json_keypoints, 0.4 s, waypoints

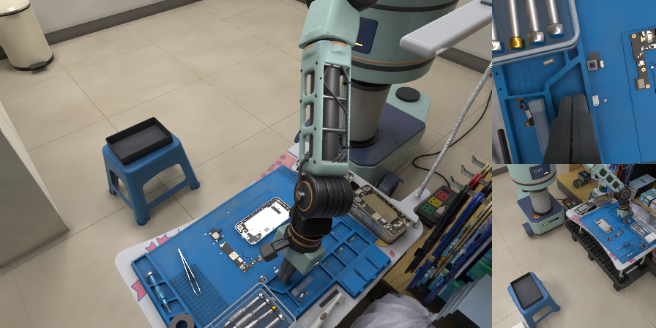R 700 322 420, 34 1 -94, 0 -100 0, 0. Camera 945 521 1083, -44 -55 -71, -77 63 -1
{"arm": {"points": [658.5, 321.0, 532.8, 699.7, 331.6, 420.2, 699.8, 311.6, 420.1]}}

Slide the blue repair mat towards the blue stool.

{"arm": {"points": [658.6, 287.6, 533.4, 699.8, 297.6, 420.7, 699.8, 277.6, 420.7]}}
